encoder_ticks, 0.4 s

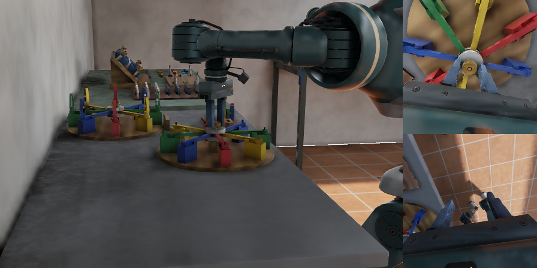R joints 97 46 -91 93 -86 93 -106, 499 -235 178, 1 0 -100, -46 -89 0, 69. L joints 91 39 -97 92 -90 83 69, 496 180 97, -1 0 -100, -27 96 0, 38. Torso joints 366. Base. Camera -636 1100 427, 77 -59 -24, -61 -79 0
3148,2574,1009,3106,1072,3106,847,69,3079,2489,940,3099,1029,2995,2835,38,366,0,0,2048

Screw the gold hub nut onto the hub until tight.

3148,2574,1009,3106,1072,3106,847,69,3085,2488,931,3101,1031,2991,3420,34,366,0,0,2048
